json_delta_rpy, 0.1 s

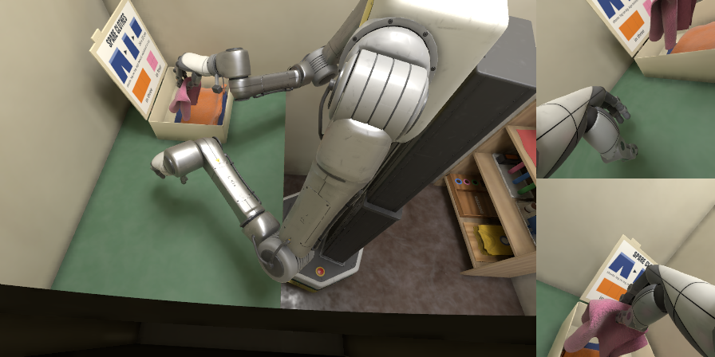R 635 -7 1037, 50 3 -86, 86 5 50, 6, tips 16 34 135, 25 56 136, 6 57 136, -11 53 132. L 538 254 900, 0 0 -100, -98 17 0, 48, tips 13 -18 134, 25 -83 135, 6 -83 135, -11 -84 131. Base. Camera 112 554 1654, 17 -47 -87, -92 -39 3

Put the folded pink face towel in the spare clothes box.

{"right": {"position": {"x": 2.0, "y": -0.9, "z": -0.2}, "grip": 0.00}}
